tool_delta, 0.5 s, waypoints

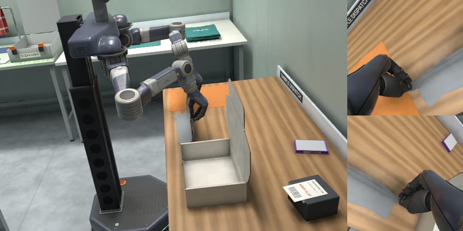R 14 741 1376, -36 93 0, 93 36 2, 0, tips 14 40 124, 21 51 126, 3 49 126, -12 47 121, -28 49 109. L 10 740 1606, -36 93 0, -93 -36 -2, 0, tips 16 -38 125, 21 -51 126, 5 -51 126, -12 -47 122, -28 -49 109. Base. Camera 860, -5 47 88, 99 10 0

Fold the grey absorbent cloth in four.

R500610537490499500500t505535481i498478490m502490494r500500500l500500500 L499389538510500500500t505461479i498522490m500511493l500500500 B500500500
